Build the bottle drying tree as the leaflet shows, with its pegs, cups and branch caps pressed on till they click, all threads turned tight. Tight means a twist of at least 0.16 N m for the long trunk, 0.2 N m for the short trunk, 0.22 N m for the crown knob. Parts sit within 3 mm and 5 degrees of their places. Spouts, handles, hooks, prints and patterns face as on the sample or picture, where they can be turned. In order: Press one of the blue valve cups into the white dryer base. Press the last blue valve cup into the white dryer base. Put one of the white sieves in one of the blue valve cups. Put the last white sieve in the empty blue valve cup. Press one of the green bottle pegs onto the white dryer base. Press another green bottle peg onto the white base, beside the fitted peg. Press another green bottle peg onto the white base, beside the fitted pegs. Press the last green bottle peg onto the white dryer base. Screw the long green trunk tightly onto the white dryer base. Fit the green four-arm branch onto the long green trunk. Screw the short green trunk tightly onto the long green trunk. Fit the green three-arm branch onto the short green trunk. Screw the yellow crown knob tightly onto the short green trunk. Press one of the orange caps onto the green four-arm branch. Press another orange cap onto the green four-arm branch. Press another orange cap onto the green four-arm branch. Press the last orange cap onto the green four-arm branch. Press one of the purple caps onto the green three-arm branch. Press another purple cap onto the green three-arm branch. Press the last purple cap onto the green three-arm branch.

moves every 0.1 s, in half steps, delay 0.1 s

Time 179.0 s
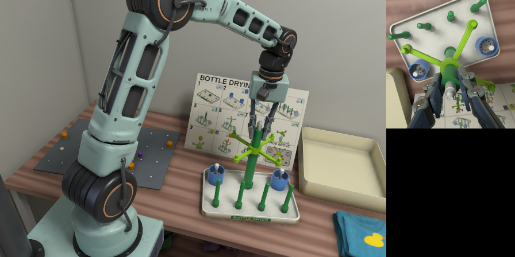C535 R556626433500600501405500531024e488528385

R500500500499604498500e483504519
R500498500499602498500
R500498500499602498500
R500498500499600498500
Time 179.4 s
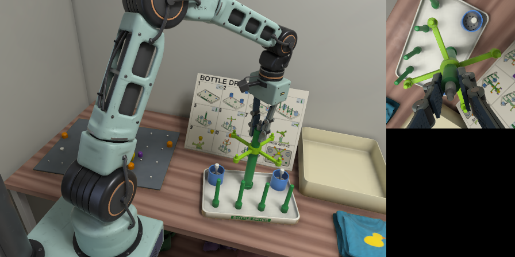C535 R556626433500600501455499589024e485529389

R500498500499602498500
R500498500499604498500
R500498500499604498500
R498498501499602498500
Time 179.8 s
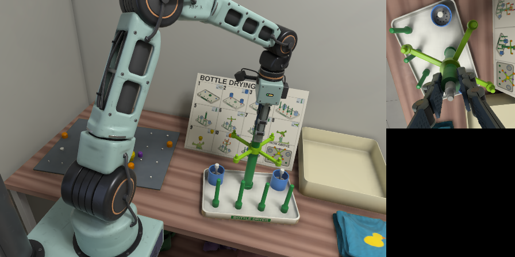C535 R556626433500600501530499595024e483530392

R498498501499604498500
R498496501499604498500
R501496502502602499500
R501496502502602499500
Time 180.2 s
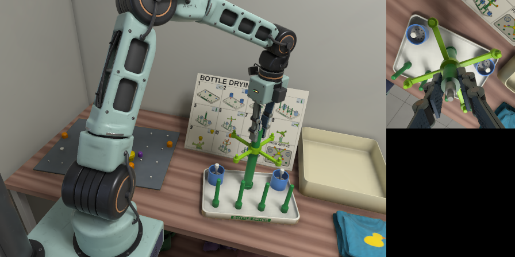C535 R556627432500600501589500546024e480532396

R501496502501604497500
R501496502501604497500
R500496500502582499500
R500496500502542499500
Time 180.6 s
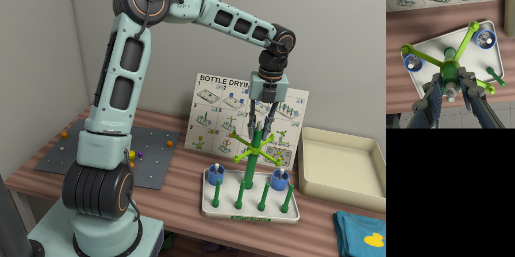C535 R556627433500600501598500478025e477534401

hold
hold
R501496497500502500528
hold
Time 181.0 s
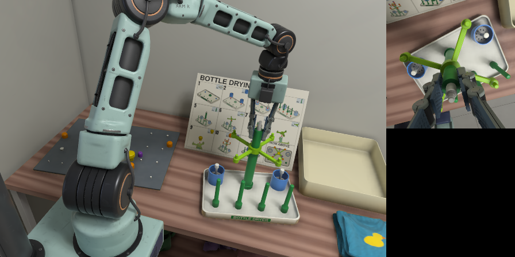C535 R556627433500600501596500474024e477534401

hold
hold
R498502501
hold
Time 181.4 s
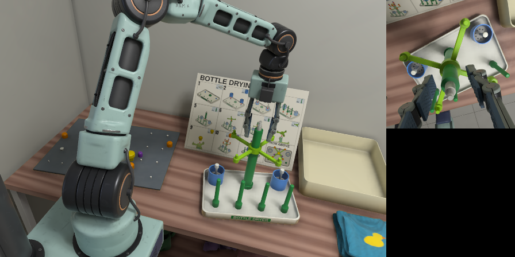C535 R556626433500600501596500473053e477534401

R500496500
R497476502498500501500
R493450504498498501500
R490426506500496500500e485488486
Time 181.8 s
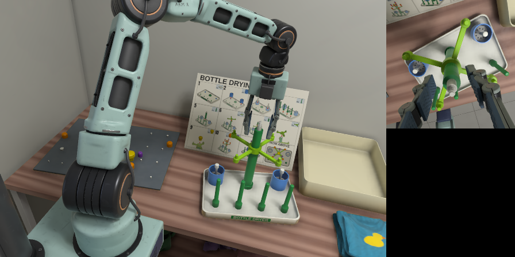C535 R555621433500600500596500473053e476533399

R483416510500494500500
R469432518498488501500
R454454525498480501500
R435484536500472500500
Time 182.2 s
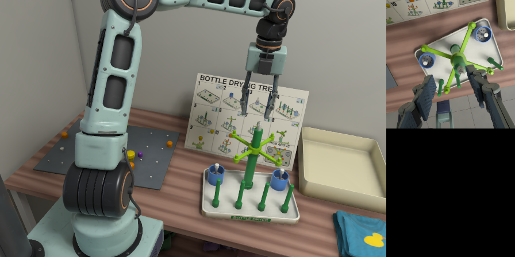C535 R549606437500600500598500483053e471529395

R420508545500468500500
R415528548500466500500
R416540547498464501500
R417544544499466503500
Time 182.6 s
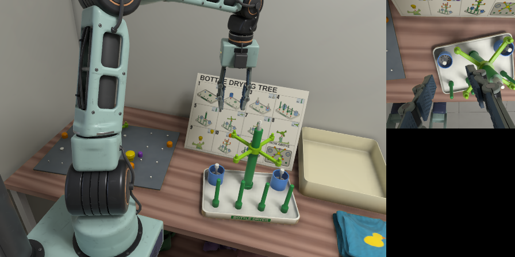C535 R530611447501600500600499509053e464527391

R418544546501466502500
R415544545500466500500
R415544545500466500500
R418544546501466502500
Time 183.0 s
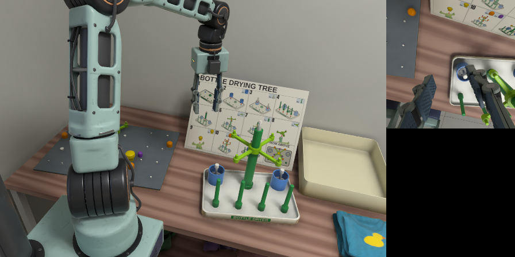C535 R512621457501600500594499534053e459527391

R416546547501464502500
R418544546500466500500
R418544546500466500500
R416546547501466502500
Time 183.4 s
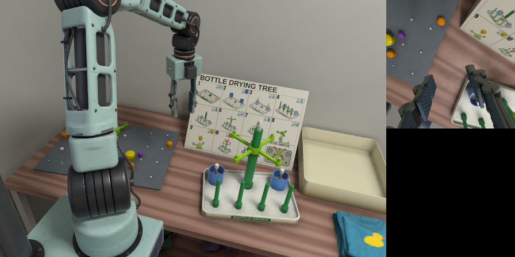C535 R493631467501600499582500558053e453530396

R418546546501466502500
R416544547501466502500
R416544547500466500500
R417544544500466500500
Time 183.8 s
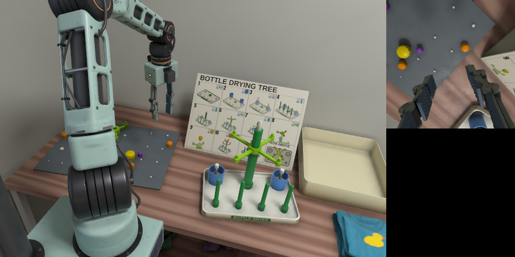C535 R475641477500600499564500577053e448535403

R418544546503466501500
R418544546503466501500
R418546546501466502500
R416546547501464502500
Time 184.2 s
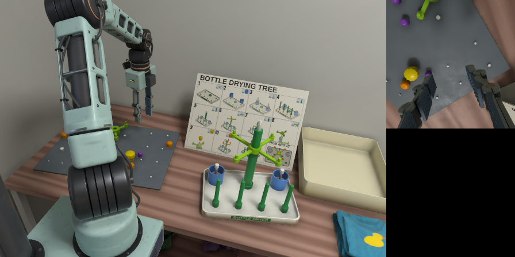C535 R456651488500600500541500591053e442542410

R418544546500466500500
R417544544500466500500
R417546544501466502500
R428542540501470502500
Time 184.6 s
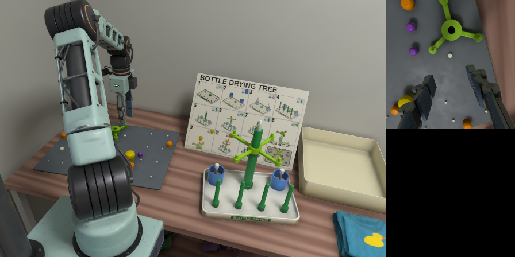C535 R438660498500600499516501599053e436553419

R440536533503476501500
R455532526503482501500
R469526518501486502500
R485516509
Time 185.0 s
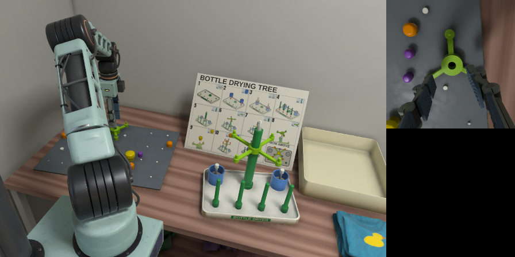C535 R428668504500600500501500600053e433562424

hold
hold
hold
R500514500
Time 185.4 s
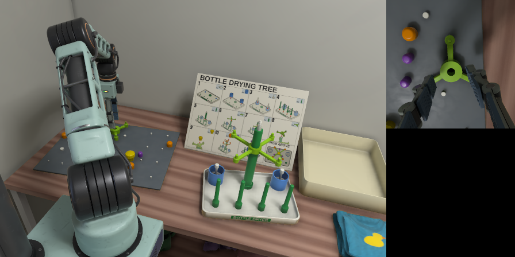C535 R427668504500600500500500600053e433562424

R503528501503500501500
R503536501
R502530499
R499518498
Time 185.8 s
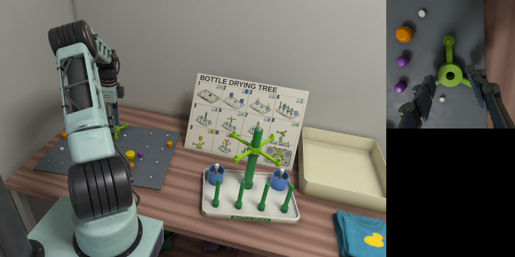C535 R427675504499600501500499600053e432564426

R500504500
hold
hold
R500500500500500500460
R500500500500500500460
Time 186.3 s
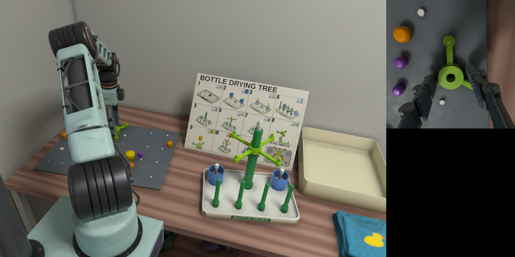C535 R427675504499600501500499600052e432565426

R500500500500500500460
R500500500500500500460
R500500500500500500490
R500500500500500500490
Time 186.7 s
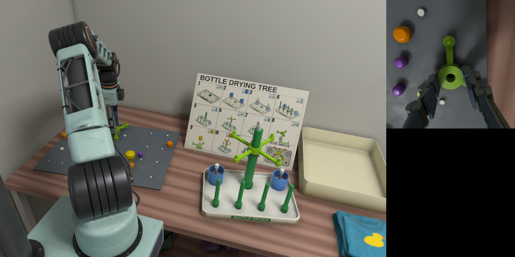C535 R427675504499600501500499600038e432565426

R500498500500500500490
R500484500
R503470498
R522466490499496498500e502478487
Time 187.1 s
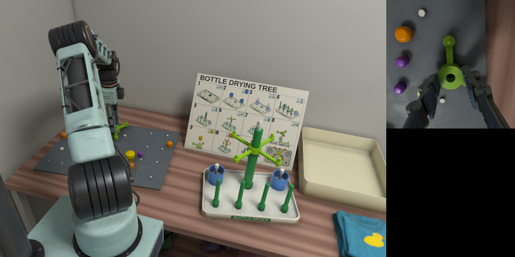C535 R428672504499600501500499600038e433563425

R542468480497494499500
R561460469497492499500
R577452461499488498500
R586448456500486500500
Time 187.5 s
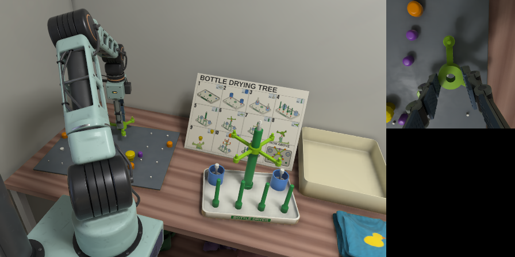C535 R440663497500600501493499600038e438553419

R586448456498488501500
R587446455497488499500
R586446456497488499500
R586446456497486499500
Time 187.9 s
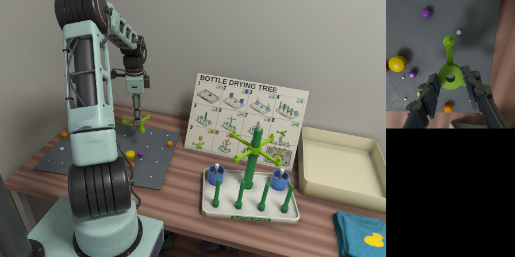C535 R459652488500600501484499599038e448541411

R587448455497486499500
R588446457497488499500
R587446458500488500500
R584448457500488500500
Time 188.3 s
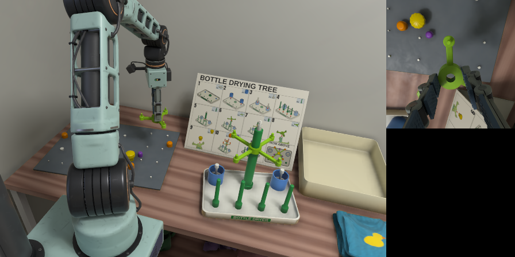C535 R479640478500600501473499596038e457533401

R586448456497486499500
R586448456497486499500
R587446458500488500500
R584448457500488500500
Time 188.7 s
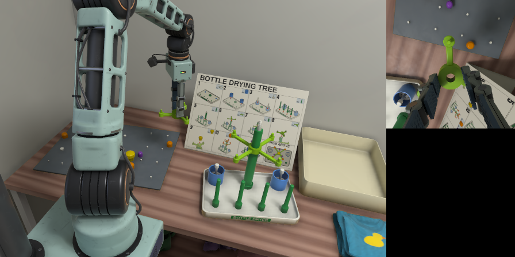C535 R498628468500600501464499593038e464528393

R586446456497486499500
R588446457497486499500
R587448458500488500500
R586448456500488500500
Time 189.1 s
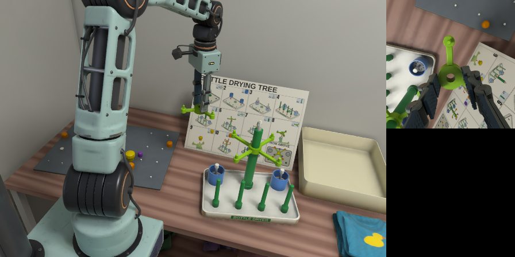C535 R517616459500600501454499589038e470526388

R586448456499488498500
R587448458499488498500
R587450455498486501500
R591464453498486501500
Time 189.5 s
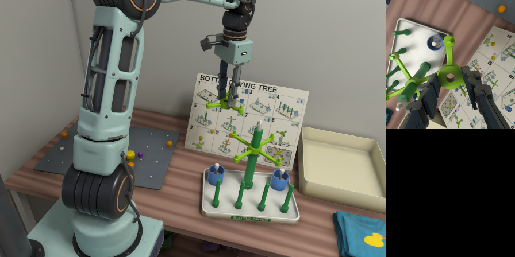C535 R536605449500600500446500584038e476526386

R592480455499486498500
R585492459499488498500
R575502462500490500500
R559510470500492500500
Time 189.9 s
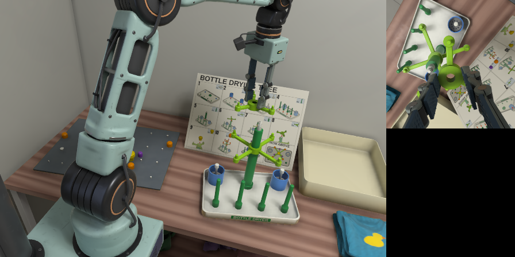C535 R555602440499600500438500578038e485529388

R541514478499494498500e515510510
R520508491501496497500e502504508
hold
hold
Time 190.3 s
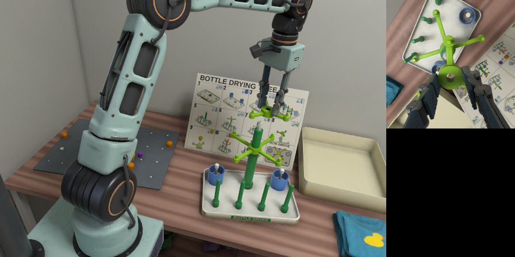C535 R561604437500600500435500576038e487530390

hold
R487504489
R475508478
R475508478500498500500
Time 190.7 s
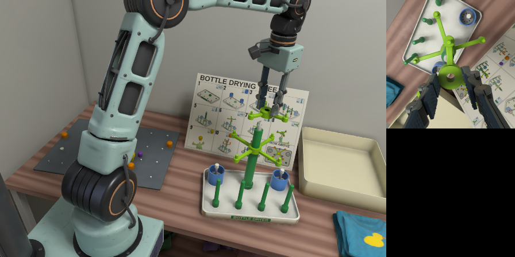C535 R558605434500600501435500576038e484528387

R485510486
R492520495
R497528499
R497528499
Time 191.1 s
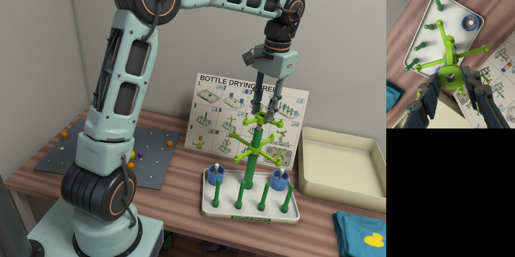C535 R556609432500600500435500576038e483527385

R500522500
R500522500
R500524500
R500516500
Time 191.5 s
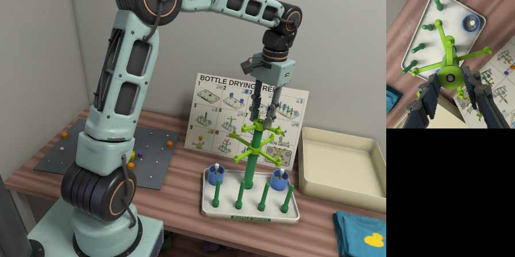C535 R556614433500600500435500576038e483527386

hold
hold
R500502500500500500514
hold
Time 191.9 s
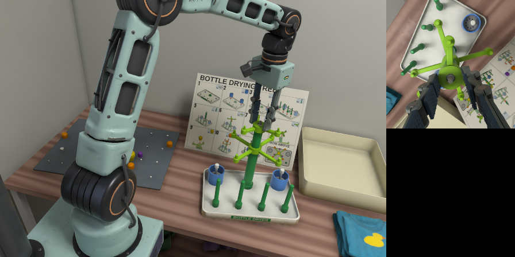C535 R556615433500600500435500576038e483527386

hold
hold
hold
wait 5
R498486501
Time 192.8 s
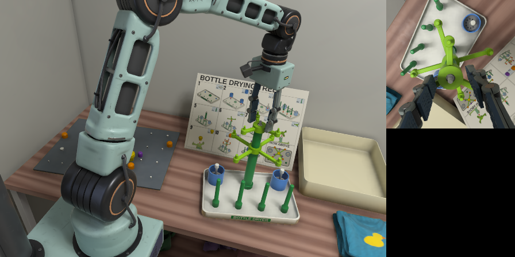C535 R556615433500600500435500576052e483528386

R492464502500498500500
R475450508500496500500
R446450515500492500500
R423464523500488500500
